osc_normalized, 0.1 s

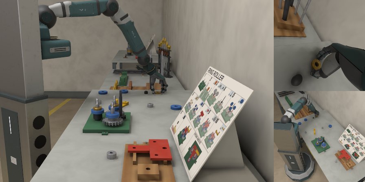R 672 -255 15, 0 0 -100, 91 -41 0, 50, tips 15 14 124, 24 79 126, 6 79 125. Base. Camera -822 -1212 437, 78 58 -23, 60 -80 1

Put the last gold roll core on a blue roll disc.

[0.000, 0.000, 0.000, 0.000, 0.000, 0.000, 0.16, 0.000, 0.000, 0.000, 0.000, 0.000, 0.000, 0.000, 0.000, 0.000, 0.000, 0.000, 0.000]
